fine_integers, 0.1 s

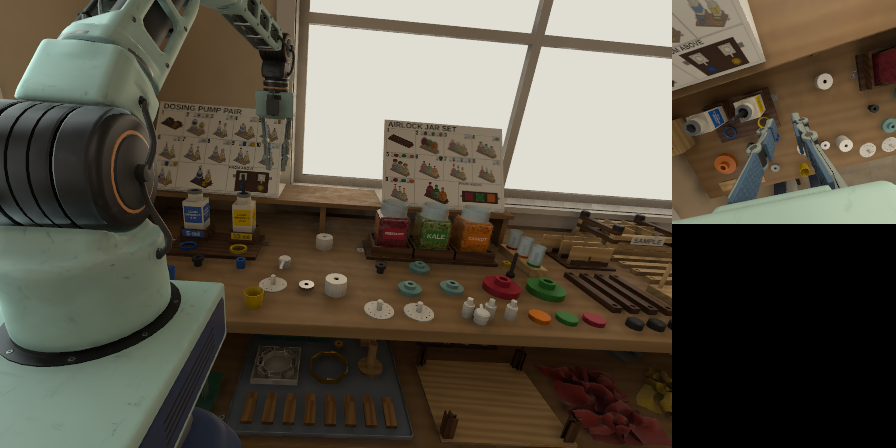R 656 -83 1120, 5 -1 -100, -2 -100 1, 28. Base. Camera -255 -218 1289, 94 -4 -35, -2 -100 8
65550,-8274,112040,31313,-297,840,2753,0,0,0

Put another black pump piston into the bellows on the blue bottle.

64009,-14140,111613,31288,-443,1252,2754,-11,-20,0
